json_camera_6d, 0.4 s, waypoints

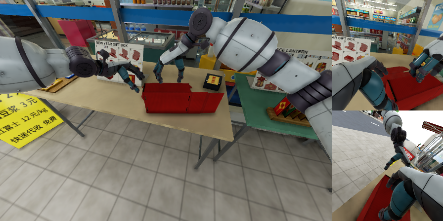R 18 -160 566, 0 67 75, -100 0 0, 73, tips 21 10 153, 30 103 154, 6 104 154. L -146 -150 591, 62 54 57, -7 76 -65, 95, tips 21 -1 154, 30 -115 155, 5 -117 154. Base. Head 0 48. Camera 1346, 0 -67 -74
{"right": {"position": [0.018, -0.160, 0.566], "rotation": [0.001, 0.746, -0.666, -1.000, 0.001, -0.001], "gripper": 0.073, "thumb": [0.021, 0.010, 0.153], "index": [0.030, 0.103, 0.154], "middle": [0.006, 0.104, 0.154]}, "left": {"position": [-0.146, -0.150, 0.591], "rotation": [0.781, -0.368, -0.505, -0.065, 0.756, -0.652], "gripper": 0.095, "thumb": [0.021, -0.001, 0.154], "index": [0.030, -0.115, 0.155], "middle": [0.005, -0.117, 0.154]}, "base": [0.000, 0.000, 0.000], "head": [0.000, 0.837]}

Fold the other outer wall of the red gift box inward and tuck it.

{"right": {"position": [0.087, -0.151, 0.544], "rotation": [0.002, 0.744, -0.668, -1.000, 0.003, 0.000], "gripper": 0.050, "thumb": [0.021, 0.023, 0.153], "index": [0.030, 0.093, 0.154], "middle": [0.006, 0.094, 0.154]}, "left": {"position": [-0.115, -0.160, 0.575], "rotation": [0.753, 0.034, -0.657, -0.469, 0.727, -0.500], "gripper": 0.097, "thumb": [0.021, 0.001, 0.153], "index": [0.030, -0.116, 0.155], "middle": [0.005, -0.116, 0.154]}, "base": [0.000, 0.000, 0.000], "head": [0.001, 0.837]}
